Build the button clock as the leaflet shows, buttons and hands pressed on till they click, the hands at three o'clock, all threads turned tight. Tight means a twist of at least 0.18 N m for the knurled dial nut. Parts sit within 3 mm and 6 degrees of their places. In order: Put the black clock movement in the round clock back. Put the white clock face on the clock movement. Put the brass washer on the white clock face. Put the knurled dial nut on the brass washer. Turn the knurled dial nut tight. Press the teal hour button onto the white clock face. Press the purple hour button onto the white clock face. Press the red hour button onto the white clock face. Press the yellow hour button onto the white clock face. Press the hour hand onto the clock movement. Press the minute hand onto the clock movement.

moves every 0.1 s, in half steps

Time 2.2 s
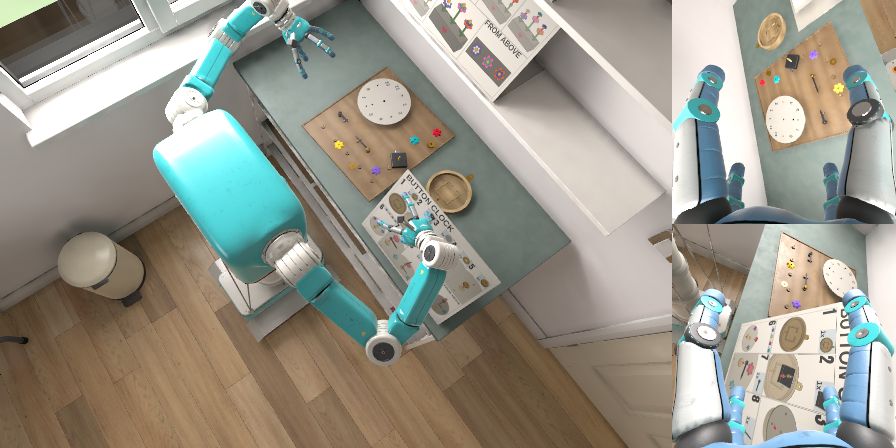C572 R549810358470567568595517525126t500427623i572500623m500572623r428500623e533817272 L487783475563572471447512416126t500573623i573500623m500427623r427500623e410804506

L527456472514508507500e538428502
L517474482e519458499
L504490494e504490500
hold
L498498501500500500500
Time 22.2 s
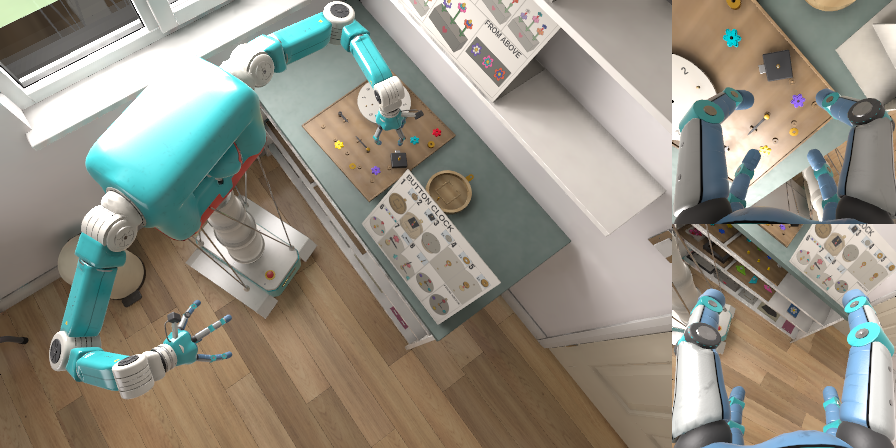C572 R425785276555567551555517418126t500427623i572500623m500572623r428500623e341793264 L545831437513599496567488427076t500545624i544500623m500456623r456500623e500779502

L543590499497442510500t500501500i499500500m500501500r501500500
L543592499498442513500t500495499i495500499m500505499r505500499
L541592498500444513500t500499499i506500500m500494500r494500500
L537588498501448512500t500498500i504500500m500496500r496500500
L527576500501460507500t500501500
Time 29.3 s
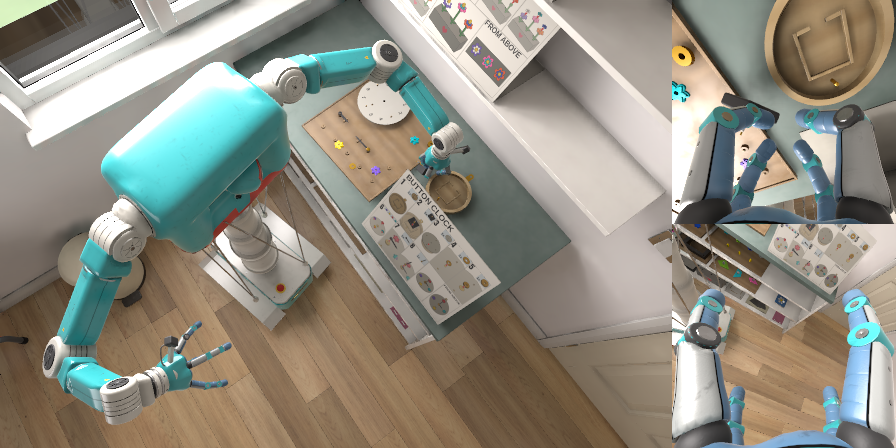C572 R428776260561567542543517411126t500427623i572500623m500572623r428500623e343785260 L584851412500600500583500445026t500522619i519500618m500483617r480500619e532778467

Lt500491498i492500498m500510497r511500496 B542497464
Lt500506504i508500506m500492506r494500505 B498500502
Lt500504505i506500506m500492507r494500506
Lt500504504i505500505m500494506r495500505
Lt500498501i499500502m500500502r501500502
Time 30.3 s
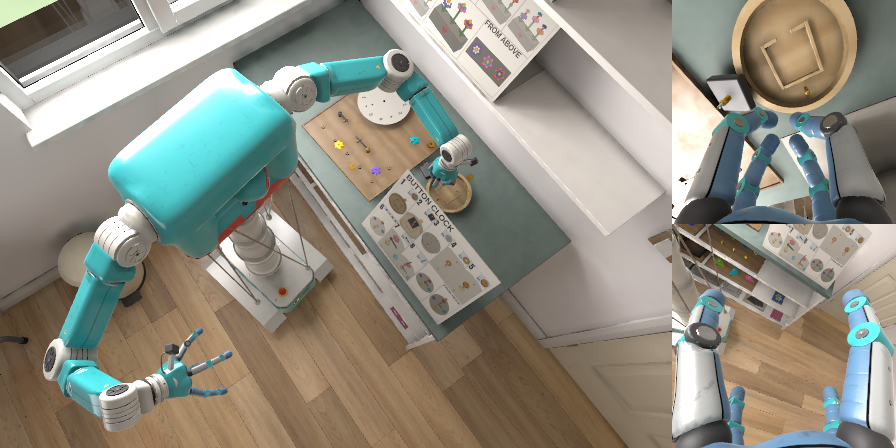C572 R427775259562566542542517411126t500427623i572500623m500572623r428500623e342785259 L585851409500600500583500444017t500515623i516500623m500485623r484500623e538778460

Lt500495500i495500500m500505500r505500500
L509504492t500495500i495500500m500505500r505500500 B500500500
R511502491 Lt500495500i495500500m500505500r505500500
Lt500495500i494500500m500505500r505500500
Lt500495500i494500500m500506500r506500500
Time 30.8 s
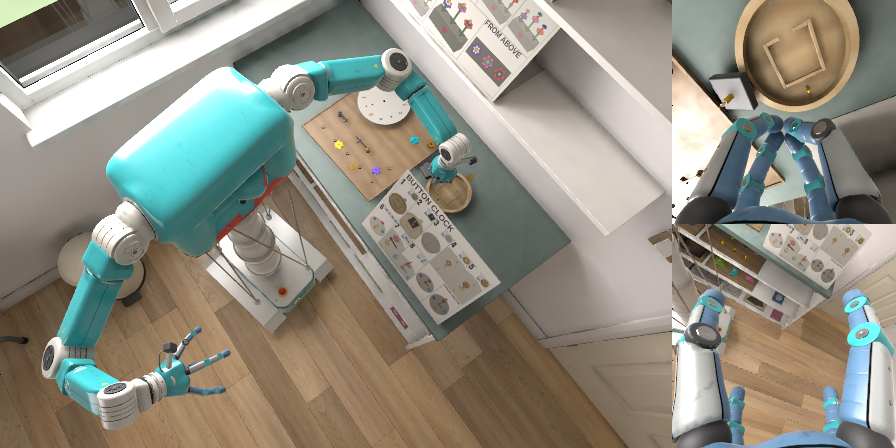C572 R427776258562566542542517411126t500427623i572500623m500572623r428500623e342785259 L585851409500600500583500444004t500508623i510500624m500491624r490500624e538778460

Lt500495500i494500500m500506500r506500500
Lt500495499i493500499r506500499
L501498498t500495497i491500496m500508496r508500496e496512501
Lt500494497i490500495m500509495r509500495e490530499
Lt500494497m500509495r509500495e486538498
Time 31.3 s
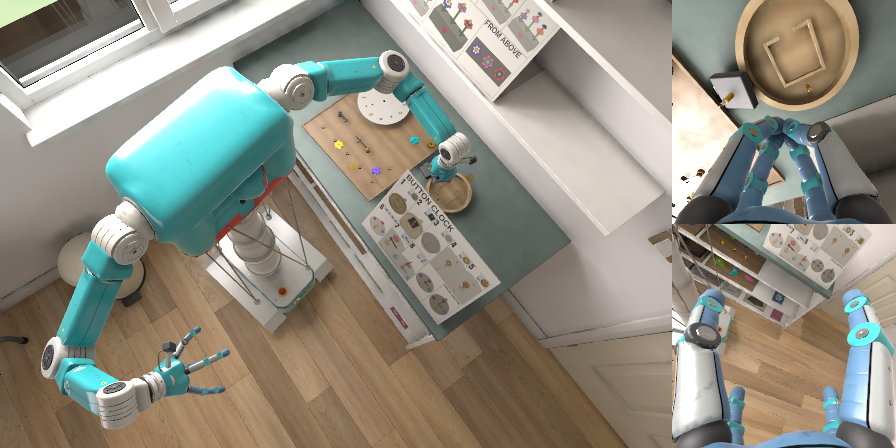C572 R427776258562566542542517411126t500427623i572500623m500572623r428500623e342785259 L585851409500600500583500443000t500506624i507500625m500494624r492500624e537781460

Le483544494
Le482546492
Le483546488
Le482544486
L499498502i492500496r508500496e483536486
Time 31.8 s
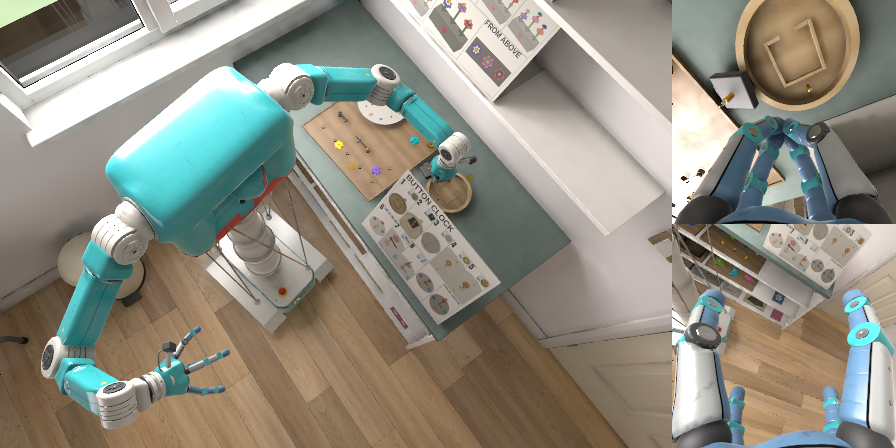C572 R427776258562567542542517411126t500427623i572500623m500572623r428500623e342785259 L585851409500600500583500444000t500506624i507500625m500494624r493500624e532793458

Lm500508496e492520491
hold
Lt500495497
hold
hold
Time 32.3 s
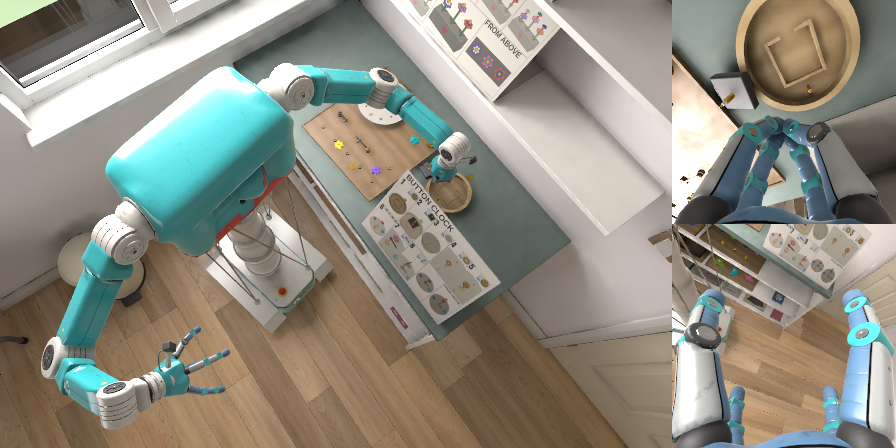C572 R427776258562567542542517411126t500427623i572500623m500572623r428500623e342785259 L585851409500600500583500444000t500506624i507500625m500494624r492500624e531796457

L492508525492500491500t500496497i494500496m500506496r506500496
L486518550485498482500t500502499i500500498m500500498r500500498
L482522562483498482500t500510499i509500499m500490499r491500499
L483520558483500482500t500514499i513500499m500486499r487500499
L485520554483500480500t500512500
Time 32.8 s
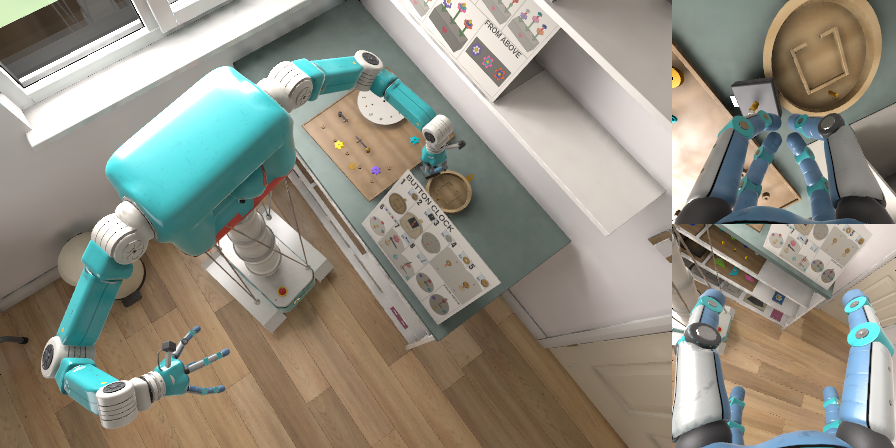C572 R427776258562567542542517411126t500427623i572500623m500572623r428500623e342785259 L582857421515598487581480445018t500517623i515500623m500485623r485500623e520797473

L487518553483498482500
L489516547486498485500t500502500
L490512537489500488500i501500500m500499500r499500500e455510530
L494506519
L498502506499500497500t500499500i499500500r501500500
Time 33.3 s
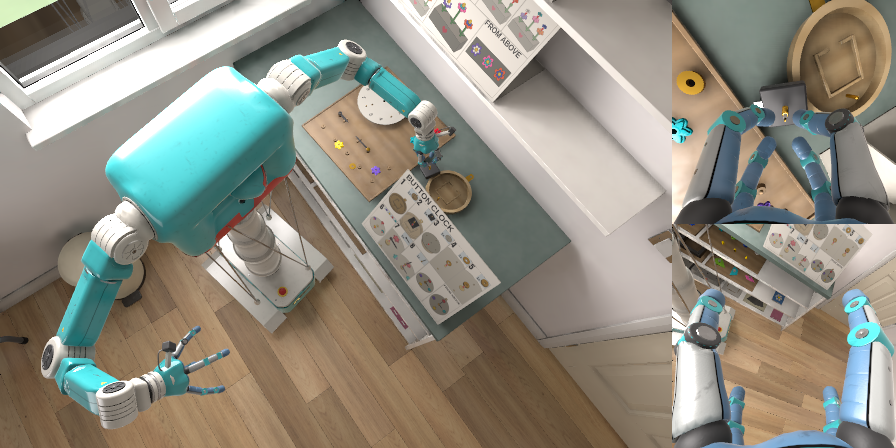C572 R427776258562566542542517411126t500427623i572500623m500572623r428500623e342785259 L580860430526594478579466448027t500520623i521500623m500480623r479500623e508798483

hold
hold
L499508496499498496500
L501520492497498491500
L502528492
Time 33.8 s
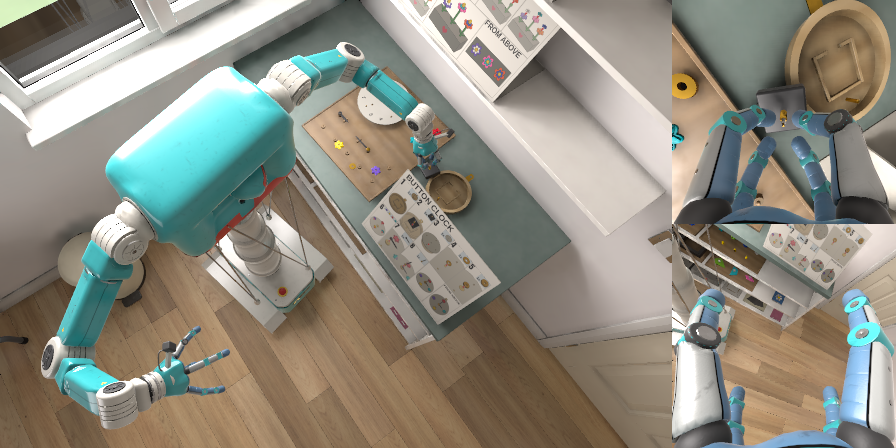C572 R427776258562566542542517411126t500427623i572500623m500572623r428500623e342785259 L580864429530592477578462450026t500519623i520500623m500480623r480500623e506800483

L506528494
L508522494501500498500
L506516496
L503510497
L503506499
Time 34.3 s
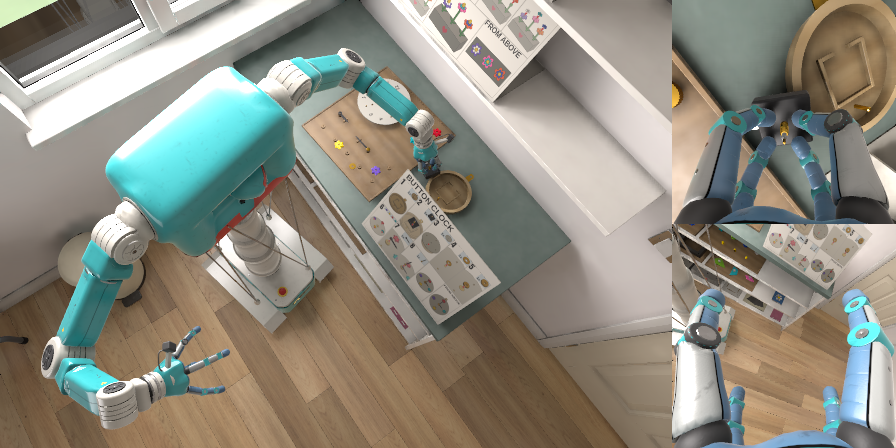C572 R427776258562566542542517411126t500427623i572500623m500572623r428500623e342785259 L582869428531592477577462449026t500519623i520500623m500480623r480500623e507803480

hold
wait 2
Lt500496500i495500500m500505500r504500500
hold
Lt500496500i495500500r505500500
Lt500496500i494500500m500505500r505500500
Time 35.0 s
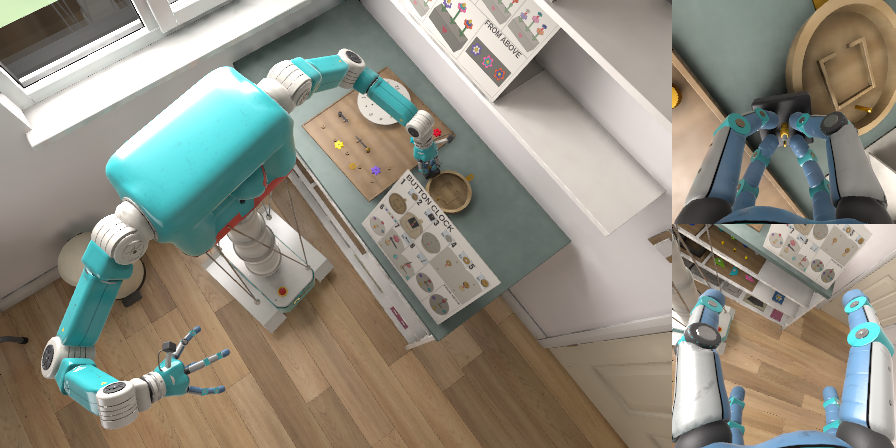C572 R427776258562567542542517411126t500427623i572500623m500572623r428500623e342785259 L582869428531592477577462449019t500516623i516500623m500484623r484500623e507804479

Lt500496500i494500500m500505500r505500500
Lt500496501i494500500m500505500r505500500
Lt500496500i494500499m500505500r505500500
Lt500496500i494500499m500505500r505500500
Lt500495500i494500500m500505500r505500500
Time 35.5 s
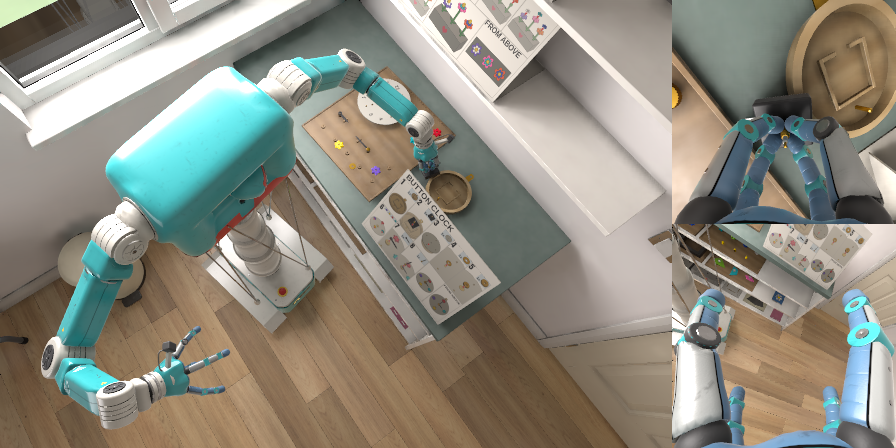C572 R427776258562567542542517411126t500427623i572500623m500572623r428500623e342785259 L582869428531592477577462449007t500510623i509500623m500490623r490500624e507804479

Lt500499500i499500500m500506500r501500500
Lt500499499i497500499m500503499r502500499
Lt500495497i492500495m500507496r508500496
Lt500490494i486500491m500511492r514500492
Lt500488493i483500489m500515490r517500489
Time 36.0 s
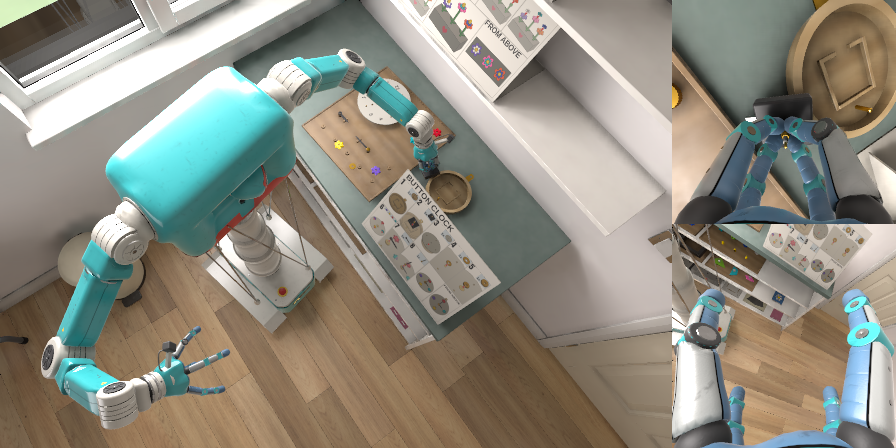C572 R427776258562567542542517411126t500427623i572500623m500572623r428500623e342785259 L582869428531592477577462449003t500509623i507500623m500493623r491500624e507804479

Lt500489494i484500490r517500490
Lm500514492
Lr516500491
hold
hold
L500486500
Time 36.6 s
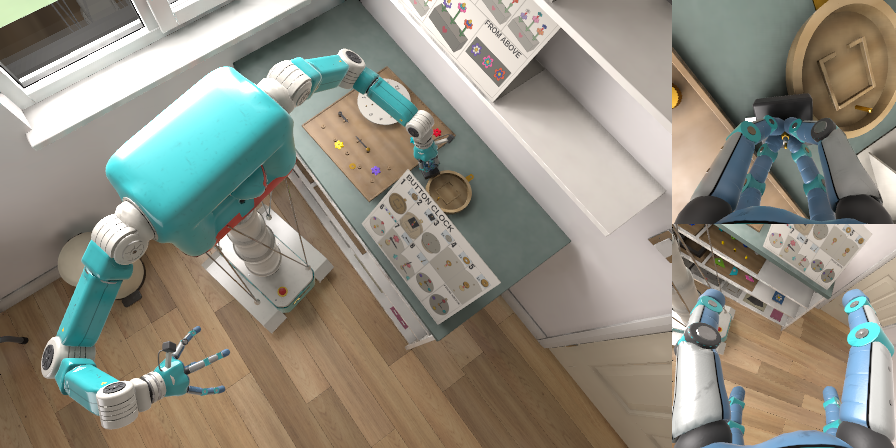C572 R427776258562567542542517411126t500427623i572500623m500572623r428500623e342785259 L582869428531592477577462449002t500509623i507500623m500493623r491500623e507804479

L501472498500502500500
L501454496504506499500
L502442492509514499500
L505446477518530497500
L507458458525544493500
